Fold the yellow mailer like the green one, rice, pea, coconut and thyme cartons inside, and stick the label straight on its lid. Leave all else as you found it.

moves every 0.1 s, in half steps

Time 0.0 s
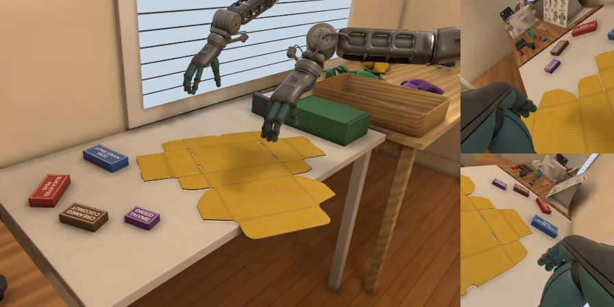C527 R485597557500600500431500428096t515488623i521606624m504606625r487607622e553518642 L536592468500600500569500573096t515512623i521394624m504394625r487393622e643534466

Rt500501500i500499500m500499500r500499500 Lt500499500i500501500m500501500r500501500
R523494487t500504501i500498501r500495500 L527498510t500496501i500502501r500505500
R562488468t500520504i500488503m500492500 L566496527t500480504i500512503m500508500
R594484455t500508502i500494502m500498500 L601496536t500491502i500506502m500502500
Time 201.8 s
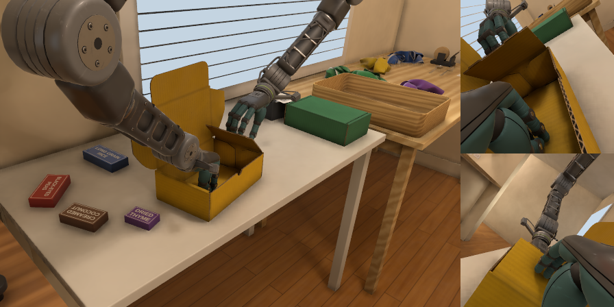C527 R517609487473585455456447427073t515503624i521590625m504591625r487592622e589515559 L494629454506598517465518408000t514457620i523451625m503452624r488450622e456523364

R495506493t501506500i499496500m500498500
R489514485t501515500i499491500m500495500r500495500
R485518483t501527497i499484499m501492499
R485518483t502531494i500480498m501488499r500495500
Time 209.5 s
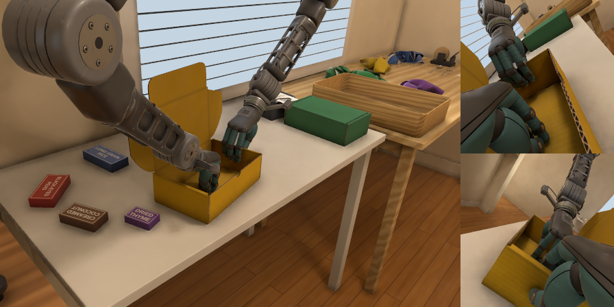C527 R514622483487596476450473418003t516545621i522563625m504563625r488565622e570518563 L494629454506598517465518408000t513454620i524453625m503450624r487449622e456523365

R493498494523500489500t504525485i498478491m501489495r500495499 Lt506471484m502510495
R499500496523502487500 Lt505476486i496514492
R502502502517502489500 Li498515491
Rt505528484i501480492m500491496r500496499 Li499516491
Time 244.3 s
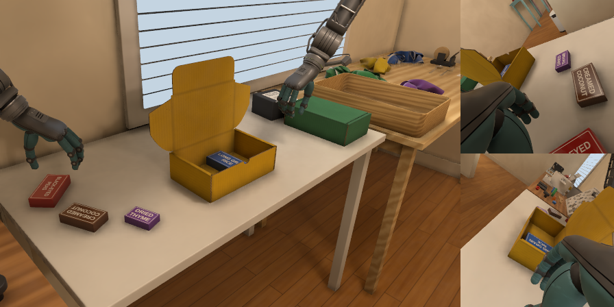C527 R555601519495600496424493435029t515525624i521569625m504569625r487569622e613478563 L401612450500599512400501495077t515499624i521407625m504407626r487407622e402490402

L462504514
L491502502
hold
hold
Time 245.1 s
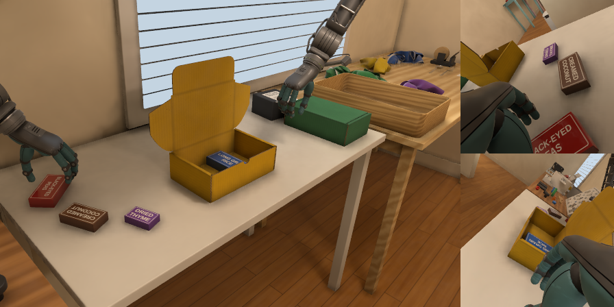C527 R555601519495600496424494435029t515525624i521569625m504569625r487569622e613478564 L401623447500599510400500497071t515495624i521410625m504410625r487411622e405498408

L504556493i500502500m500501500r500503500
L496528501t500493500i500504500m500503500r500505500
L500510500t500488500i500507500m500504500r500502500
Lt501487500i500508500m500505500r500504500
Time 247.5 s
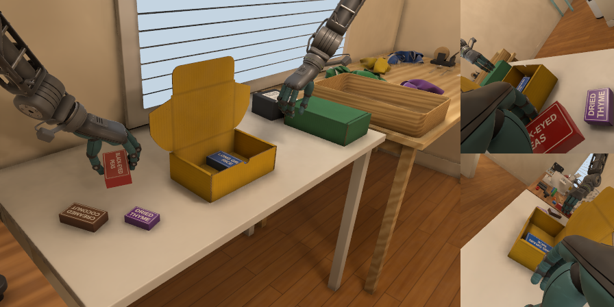C527 R555601519495600496424493435029t515525624i521569625m504569625r487569622e613478563 L443608442503597524406510469050t515484624i521420625m504419625r487419622e408488380

L588474499513480495500
L587476506511480496500
L586478510509480496500
L584482520507480497500
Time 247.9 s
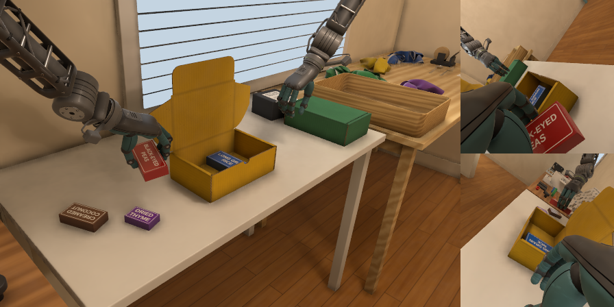C527 R555601519495600496424493435029t515525624i521569625m504569625r487569622e613478563 L462603444501595531412516456050t515484624i521420625m504419625r487419622e412489372

L584486526502478498500
L585492541498478502500
L586498549491478502500
L583504559485478501500e487556587
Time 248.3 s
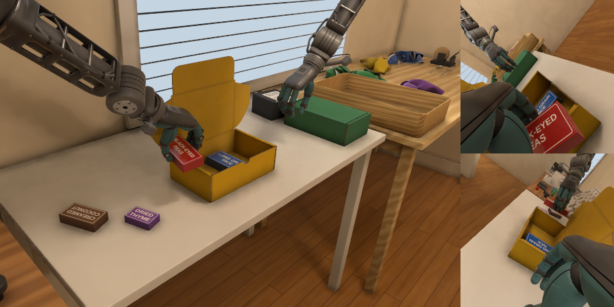C527 R555601519495600496424494435029t515525624i521569625m504569625r487569622e613478563 L479602452496596528420514441050t515484624i521420625m504419625r487419622e413496377

L580510564481480502500e493564607
L575520567475482503500
L563530569473482502500
L533552556480488500500
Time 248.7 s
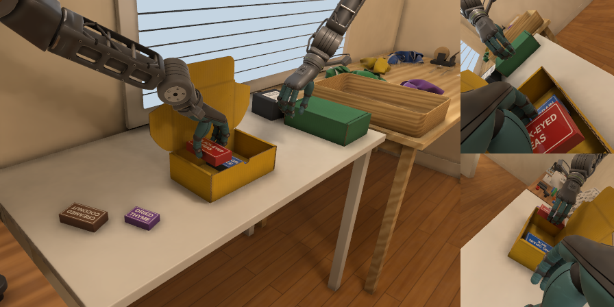C527 R555601519495600496424494435029t515525624i521569625m504569625r487569622e613478564 L494607466492599510429502430050t515484624i521420625m504419625r487419622e413510402

L508572537490494500500
L489586520
L486584515
L490564508e527526508
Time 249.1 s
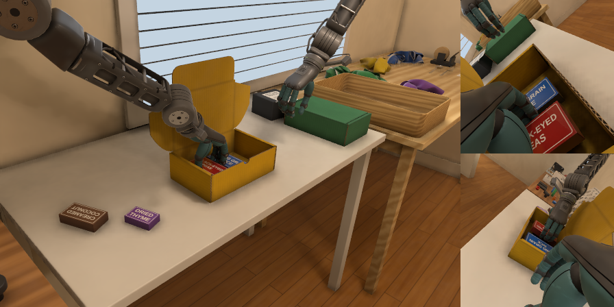C527 R555601519495600496424494435029t515525624i521569625m504569625r487569622e613478564 L493625471492599507430500428050t515484624i521420625m504419625r487419622e420518410

L495540503e518516504
L498520498e510508500
hold
Li500507500r501502499
hold
Lt500491499i500505500m500502500
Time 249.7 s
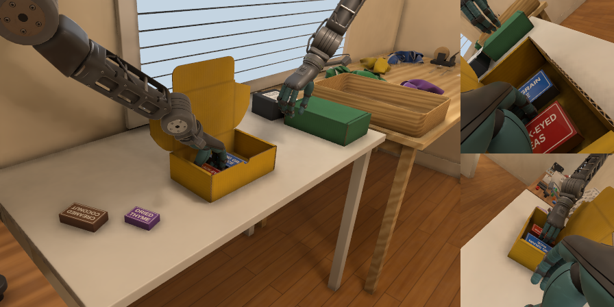C527 R555601519495600496424493435029t515525624i521569625m504569625r487569622e613478563 L493628471492599508430500429051t515485624i521420625m504420625r488419622e422520411

Lt500497500i500502500m500501500r500500501
Lt500501500i500499500m500499500r499498501
Lt500503500i500497500m500497500r499496500
L500504500t500505500i500495500m500494500r500495500
Lt500508500i500492500m500492500r500495500
Lt500506500i500491500m500492500
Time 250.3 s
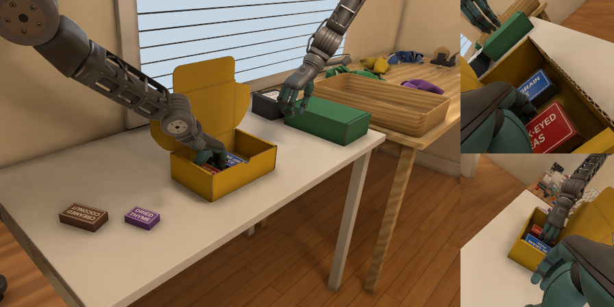C527 R555601519495600496424493435029t515525624i521569625m504569625r487569622e613478563 L493628471493599508430500429060t515491624i521417625m504415625r487414622e422520410

Lt500503500i500491500m501494500
Li500491500m501496500
hold
L498496498
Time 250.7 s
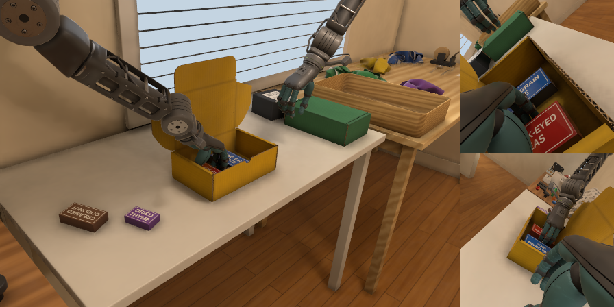C527 R555601519495600496424493435029t515525624i521569625m504569625r487569622e613478563 L493628471493599508430500429068t515493624i521410625m504409625r487413622e422521411

L498458498
L498414498t500505500m500497500r500497500
L491400494500498500500t500504500i500502500m499500500
L481412484500496500500m500502500
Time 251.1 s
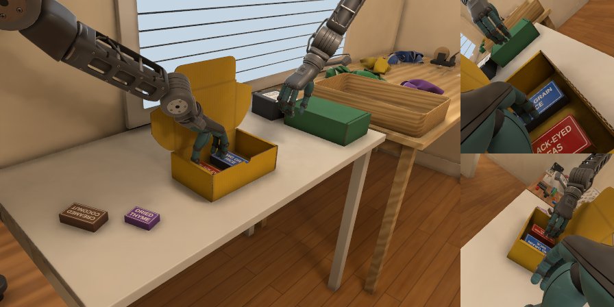C527 R555601519495600496424493435029t515525624i521569625m504569625r487569622e613478563 L492614470492599508430500428074t515496624i521408625m504407625r487410622e416513409

L457444460500490500500e465450443
L434474439500486500500
L422492428500484500500
L420498427500484500500
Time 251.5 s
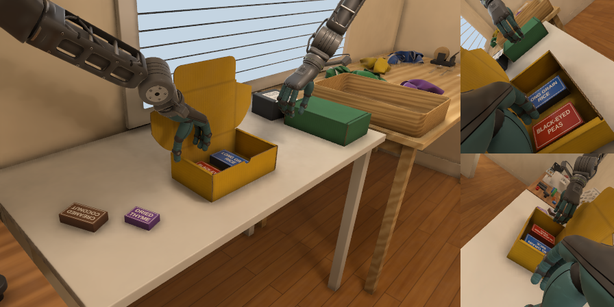C527 R555601519495600496424493435029t515525624i521569625m504569625r487569622e613478563 L480606459491599507437500422073t515497624i521409625m504410625r487410622e411503393

L417504429500484500500
L415506430500484500500
L414508432500486500500
L413510438500486500500
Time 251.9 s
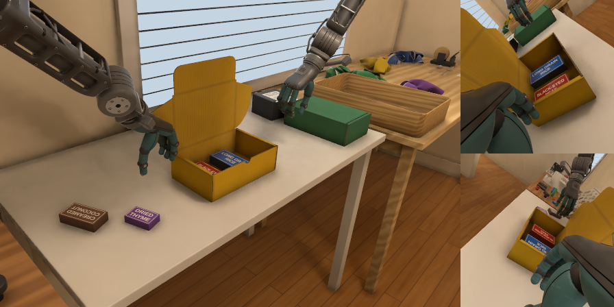C527 R555601519495600496424493435029t515525624i521569625m504569625r487569622e613478563 L462607444491599506446500416073t515497624i521409625m504410625r487410622e414493373

L411514440500484500500
L410514442500484500500
L410514444500486502500
L408514451500486502500
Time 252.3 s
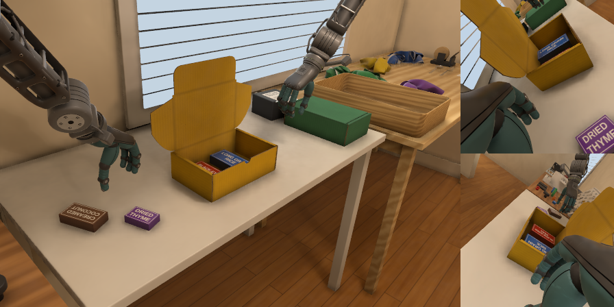C527 R555601519495600496424493435029t515525624i521569625m504569625r487569622e613478563 L443610432490599505456500410073t515497624i521409625m504410625r487410622e420487360

L405516455500484500500
L405516459502482500500
L434510473
hold
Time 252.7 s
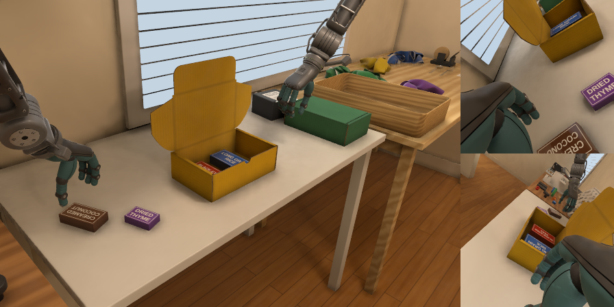C527 R555601519495600496424493435029t515525624i521569625m504569625r487569622e613478563 L425613423490599504465500406073t515497624i521409625m504410625r487410622e425486356

hold
hold
hold
hold
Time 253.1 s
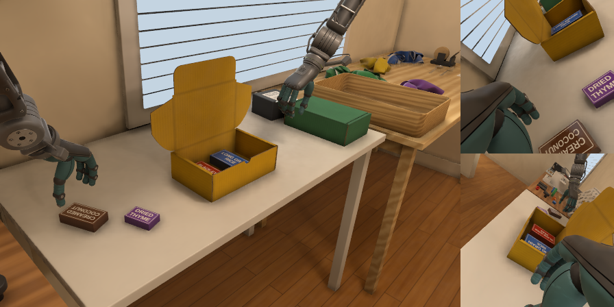C527 R555601519495600496424493435029t515525624i521569625m504569625r487569622e613478563 L425613423490599504465500406073t515497624i521409625m504410625r487410622e424487356

L515540495500498500500t500497500i500501500r500503500
L528578492t500492500i500504500m500502500r500505500
L530582492500498500500t500494500i500505500m500505500
L509556498t500496500i500505500r500504500
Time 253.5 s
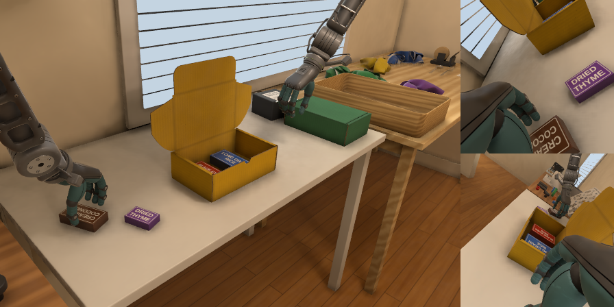C527 R555601519495600496424494435029t515525624i521569625m504569625r487569622e613478564 L429627422490599504467500406063t515491624i521413625m504413625r487414622e429497357

L497528497i500504500m500505500
Lt500495500m500501500
Lt500499500i500501500
L500500500t500495500i500503500m500501500r500505500
Lt500496500i500505500m500505500
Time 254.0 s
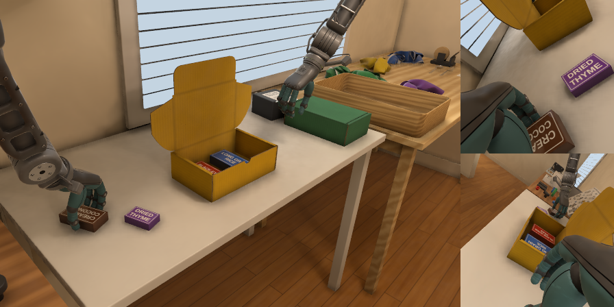C527 R555601519495600496424493435029t515525624i521569625m504569625r487569622e613478563 L429629422490599504467500406057t515488624i521417625m504415625r487417622e430500358

Lt500496500i500505500r500505499
Lt500496500i500505500m500505500r500505499
Li500505500m500505500r500505500
Lt500501500i501500500m500505500r501500500
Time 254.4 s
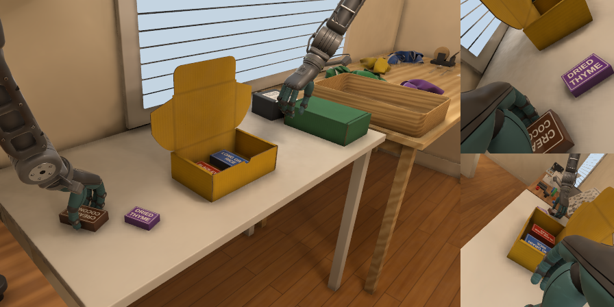C527 R555601519495600496424493435029t515525624i521569625m504569625r487569622e613478563 L429629422490599504467500406048t515485624i520422625m504422625r487423622e430500359

Lm500505500r500499500
Lt500497500i500502500m499500500r500501500
Lt500490499i500505499m500500499r500501500
Lt501485498i500508499m500501499r500502500
L500498500m500503499r500502500
